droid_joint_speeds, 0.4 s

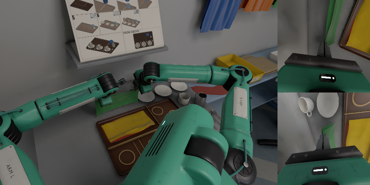R joints 109 49 -101 113 -107 74 -24, 638 -222 140, 53 1 -85, -85 0 -53, 2. L joints 99 17 -88 100 66 -89 -7, 634 -18 139, 54 1 -84, -84 0 -54, 2. Torso joints 477. Base. Camera -21 170 774, 64 -40 -65, -47 -88 8

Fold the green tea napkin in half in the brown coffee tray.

[0.08, 0.10, 0.03, 0.16, 0.23, 0.16, 0.00, 1.00, 0.03, -0.01, 0.07, 0.14, 0.22, -0.15, 0.12, 1.00, 0.002, 0.000, 0.000, 0.000]
